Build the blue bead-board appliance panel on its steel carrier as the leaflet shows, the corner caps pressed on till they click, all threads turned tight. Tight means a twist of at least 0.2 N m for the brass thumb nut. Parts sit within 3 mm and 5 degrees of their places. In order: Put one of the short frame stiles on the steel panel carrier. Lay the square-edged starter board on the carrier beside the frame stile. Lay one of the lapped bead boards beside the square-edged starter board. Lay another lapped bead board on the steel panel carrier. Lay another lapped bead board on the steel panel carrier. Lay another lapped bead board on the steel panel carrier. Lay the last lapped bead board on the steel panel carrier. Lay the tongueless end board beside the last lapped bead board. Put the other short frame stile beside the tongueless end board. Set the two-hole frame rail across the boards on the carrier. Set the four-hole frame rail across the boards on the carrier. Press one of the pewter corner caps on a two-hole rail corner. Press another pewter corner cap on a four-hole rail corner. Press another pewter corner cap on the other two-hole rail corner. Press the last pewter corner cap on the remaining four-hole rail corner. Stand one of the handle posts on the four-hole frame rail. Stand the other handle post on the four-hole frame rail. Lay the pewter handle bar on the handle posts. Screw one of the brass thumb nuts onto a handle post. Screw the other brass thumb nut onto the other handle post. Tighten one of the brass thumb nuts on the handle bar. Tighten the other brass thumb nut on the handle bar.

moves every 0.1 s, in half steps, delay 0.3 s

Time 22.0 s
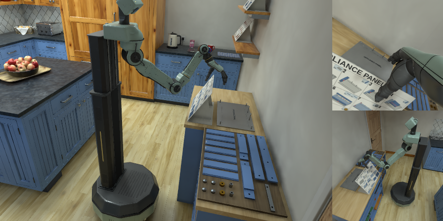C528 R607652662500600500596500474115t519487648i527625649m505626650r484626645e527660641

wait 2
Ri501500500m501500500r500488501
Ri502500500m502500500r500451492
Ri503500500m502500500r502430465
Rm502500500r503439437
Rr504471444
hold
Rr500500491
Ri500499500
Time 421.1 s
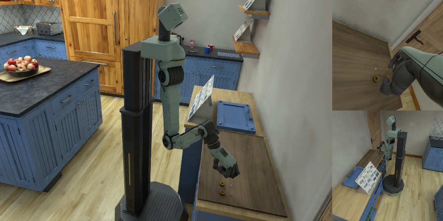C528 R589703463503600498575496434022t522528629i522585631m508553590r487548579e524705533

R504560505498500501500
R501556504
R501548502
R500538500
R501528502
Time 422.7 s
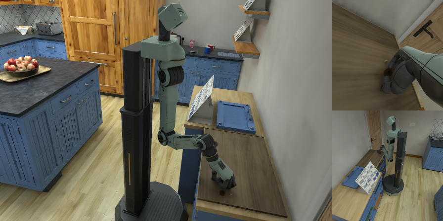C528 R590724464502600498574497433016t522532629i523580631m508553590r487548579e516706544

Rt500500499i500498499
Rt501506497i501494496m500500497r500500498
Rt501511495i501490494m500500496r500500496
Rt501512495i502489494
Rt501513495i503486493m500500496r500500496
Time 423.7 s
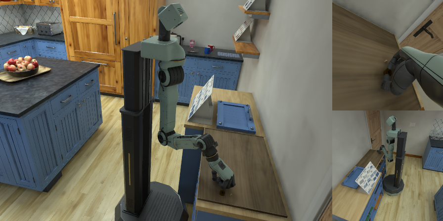C528 R590724464502600498574497433009t523535628i525574631m508553583r487548574e516706544

R507448512
R516432528m500501497r500501497
R526428548500498500500
R539440571500492500500
R548460587501488502500r500502499
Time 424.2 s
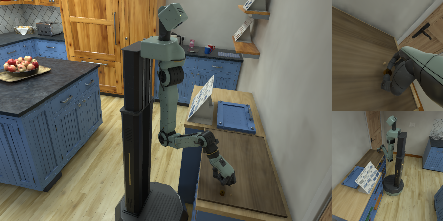C528 R590718466502600498574497433009t523536628i525574631m508553578r487550570e518706542

R551480594503480501500
R551492594502472499500
R553498595502466499500
R553500595502464499500
R552500593502464499500
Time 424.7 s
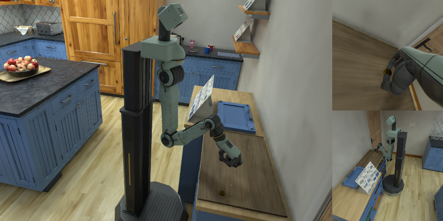C528 R601705485502600497580497440009t523536628i525574631m508554576r487552567e522705540

R550500592502462499500
R548502587502462499500
R546502583502462499500
R545500581504462499500
R545498579504462499500
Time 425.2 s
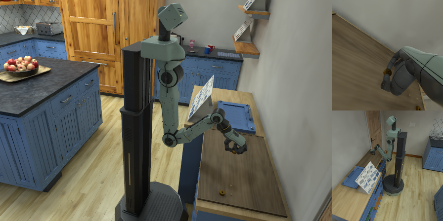C528 R615704511503600498595497469009t523536628i525574631m508554576r487552567e524705541

R543500580502460499500
R542500578502462499500
R542500578502462499500
R543500575502462499500
R544500577502462499500
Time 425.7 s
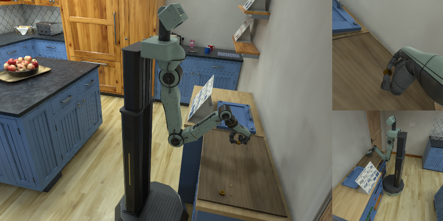C528 R629704536503600499600497509009t523536628i525574631m508554576r487552567e535704541

R544502577502462499500
R542500578502462499500
R543500580502462499500
R545500581502462499500
R548500582502462499500
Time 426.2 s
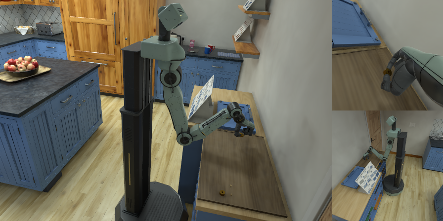C528 R640704555502600500592498540009t523536628i525574631m508554576r487552567e545701543

R549500586502464499500
R549500590502464499500
R551498594502464499500
R553498595502464499500
R553500595503466497500
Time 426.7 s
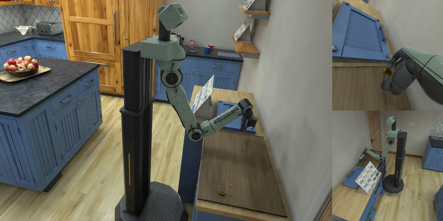C528 R652705577502600501572498569009t523536628i525574631m508554576r487552567e561695548

R553500595503470497500
R554498597502480499500
R554498597502488499500
R550500592
R547500585
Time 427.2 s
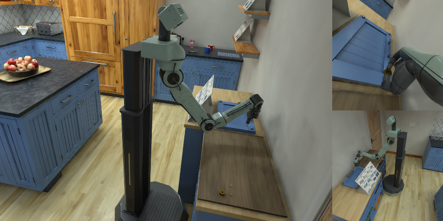C528 R666705603501600502546498589009t523536628i525574631m508554576r487552567e579682557

R538498569
R527498552
R515504526
R506508509
R502508499
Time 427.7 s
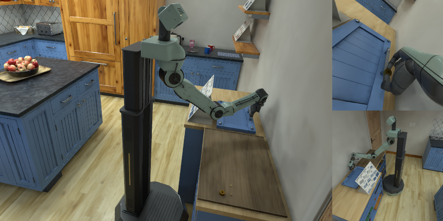C528 R680704628500600502541498591009t523536628i525574631m508554576r487552567e593665571

R501506497501500497500
hold
hold
R500498500
hold
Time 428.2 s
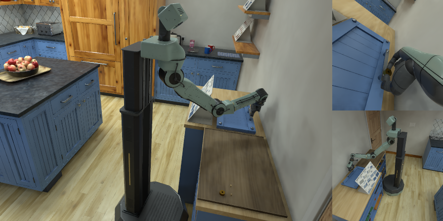C528 R682706630502600502541497591009t523536628i525574631m508554576r487552567e593665571

Rt501511496m500500499
hold
hold
hold
R499500498
R499502496
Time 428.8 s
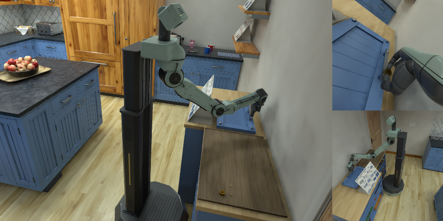C528 R682706631502600502541497591009t524536629i525574631m508554576r487552567e593665571

R497506499
R498510501
R500510500
R500510500
R499512498
R499512498
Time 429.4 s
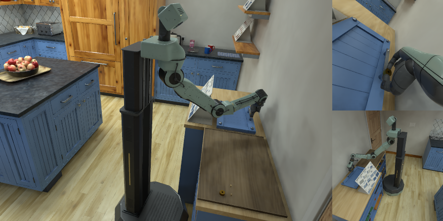C528 R681708630502600502541497591009t524536629i525574631m508554575r487552567e592665571

R500508500
R497506499
hold
R500500500500500500500
hold
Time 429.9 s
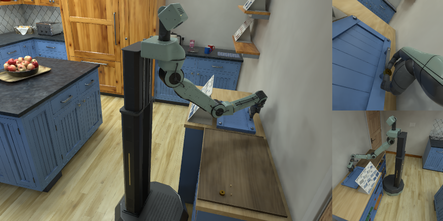C528 R682709630502600503541497591009t524535629i525574631m508554575r487552567e592666571

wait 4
R499500498500502500500
R497500499501516502500
R497500499501532502500
R497500499500538500500
R497500499500538500500
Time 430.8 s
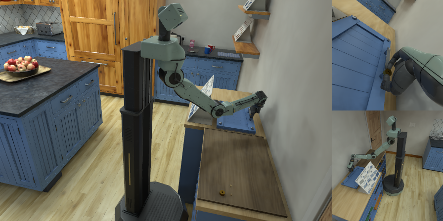C528 R682709630502600503542496591009t524535629i525574631m508554575r487552567e592666571

R497500499498538501500
R497500499498538501500
R497500499500538500500
R497500499500538500500
R497500499500540500500
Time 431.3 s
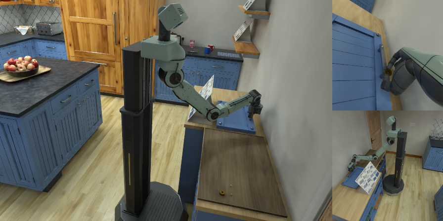C528 R682709630502600503569496572009t523536629i525574631m508554575r487552567e585673572

R497500499497540499500
R497500499498538501500
R497500499500536500500
R497500499500522500500
hold
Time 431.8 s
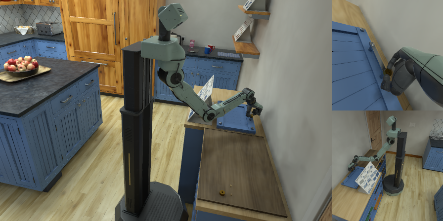C528 R681709630504600501592496539009t524536629i525574631m508554575r487552567e579677576

hold
R496500500498500501500t500509497i501488494
R493500499497500503500t500503499i500496498
R490500497499500507500t500499500i501500500
R488498496499500509500i501500500
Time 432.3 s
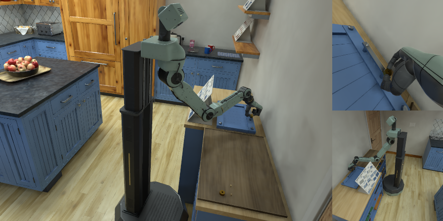C528 R681709630504600501597496526009t524536629i525574631m508554575r487552567e578677578

R485498495497500510500t500498500i500499500
R484498493497500510500t500498500i500498499
R486500482t500496500i500498498
R487500468499500503500t500494501i500500497m500499504r500498503
R478494466t499496500i499498496m500499507r500497507
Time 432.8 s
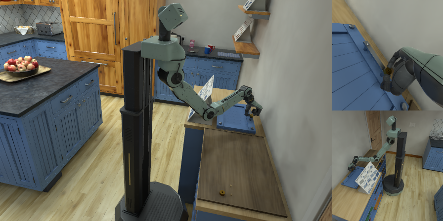C528 R679709629498600500597502525013t524535629i525581633m508554575r487552567e579676578

R469488476t499499500i499496496m500501508r500497508
R464494497i499495497m500500507r500498508
R465504516m500500507r500499506
R477508529i499500501
R487508533m500500503
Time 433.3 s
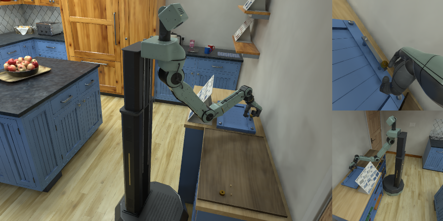C528 R675707623496600499597504525020t523529629i524584630m508553582r487549573e577679575

R501508534m500500502
R513510533i499502503
R527510524i499503503
R535510512i499504503
R538508502i499505503
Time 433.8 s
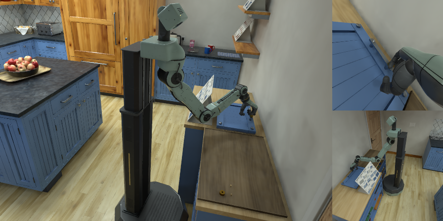C528 R670707629496600499597504525017t522530629i523580629m508553589r487548579e574680578

R535502495
R515500483
R497500471i500499499
R490502465
R492498464i501496498
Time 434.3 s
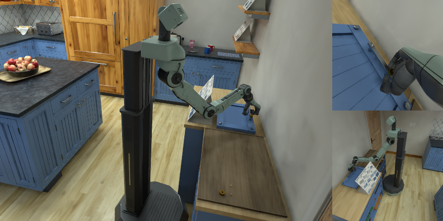C528 R678709632495600499597505525019t523530629i522584632m508553590r487548579e581674581

R485492467i501494497
R473486476i501493497
R466492496
R465504516i500498500
R474510527i500501501
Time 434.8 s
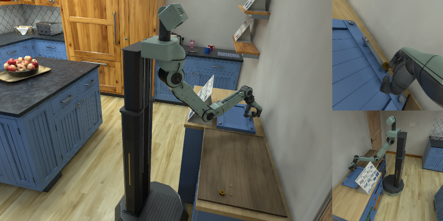C528 R676708623496600499597504525019t522530629i522584631m508553590r487548579e577679575

R487508533
R502510536i500503502
R516510535i499503502
R527510524i499504502
R534510510
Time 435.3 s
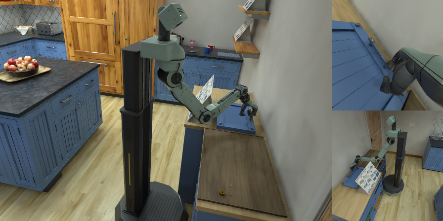C528 R670708627496600499597504525017t522530629i523580629m508553590r487548579e574681577

R537506500i499505502
R535500495
R517498483500500500500i500501501
R497500471i500498499
R490502465
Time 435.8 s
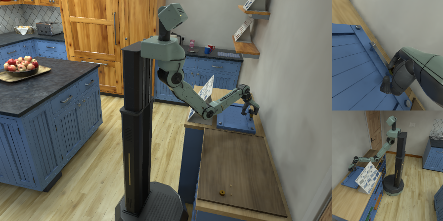C528 R676709633495600499597505525018t522530629i523583631m508553590r487548579e579675581

R492498464
R484494465i501494498
R473488476i501493498
R466492496i501494498
R467502515i500498500
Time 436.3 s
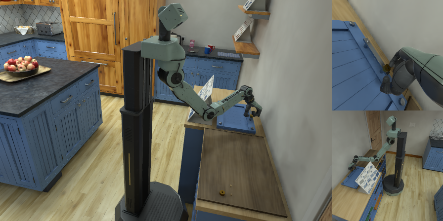C528 R678709626496600498597505525021t522530629i522587632m508553590r487548579e579677577

R475510529i500501501
R486508536
R502510536i500503502
R515510533i499504502
R527510524
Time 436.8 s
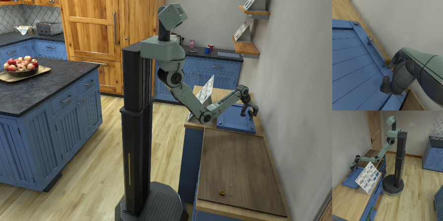C528 R670708626496600499597504525017t522530629i523579629m508553590r487548579e574681576

R535510512i499505502
R537506500i499505502
R535500495
R515500483i500501500
R499500475i501498499
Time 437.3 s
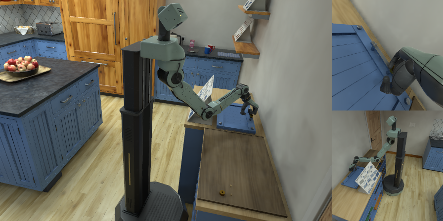C528 R674709633496600498597505526018t522530629i523581630m508553590r487548579e578676580

R493502481
R497500493i501496499
Ri500495498
Ri500494498
R497500493i500493498
